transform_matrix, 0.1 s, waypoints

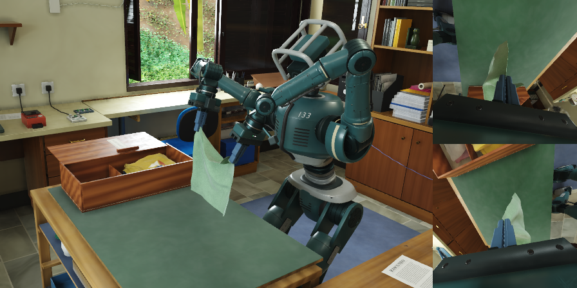R 425 -158 317, 32 9 -94, -95 2 -32, 2. L 420 53 268, 31 -29 -90, 95 11 29, 2. Base. Camera 1230 1089 764, -55 -77 -32, -82 57 3
right matrix: 0.006 -0.946 0.323 0.425 -0.996 0.024 0.090 -0.158 -0.093 -0.323 -0.942 0.317; gripper: 0.002
left matrix: -0.009 0.950 0.312 0.420 0.950 0.106 -0.294 0.053 -0.312 0.294 -0.903 0.268; gripper: 0.002
base: 0.000 0.000 0.000

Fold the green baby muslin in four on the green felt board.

right matrix: 0.004 -0.928 0.373 0.424 -0.996 0.028 0.080 -0.160 -0.084 -0.372 -0.924 0.317; gripper: 0.000
left matrix: -0.011 0.932 0.363 0.420 0.955 0.117 -0.272 0.054 -0.296 0.343 -0.891 0.267; gripper: 0.005
